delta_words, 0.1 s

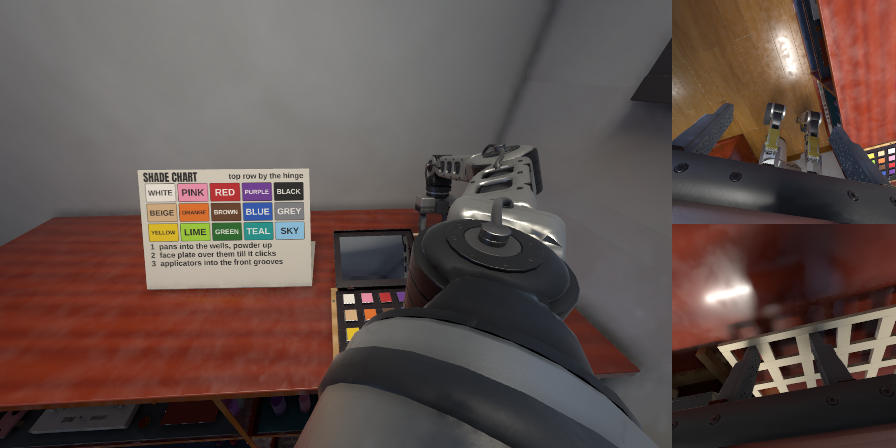R 305 428 570, 1 96 -26, 100 0 5, 57. L -421 97 -15, 0 100 0, 50 0 87, 110. Base. Head -60 34. Camera 468, 0 57 82, 100 0 0

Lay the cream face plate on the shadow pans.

R right 4 up 15 near 21 tipaway 0 close 10 L right 0 B500500500 E501500
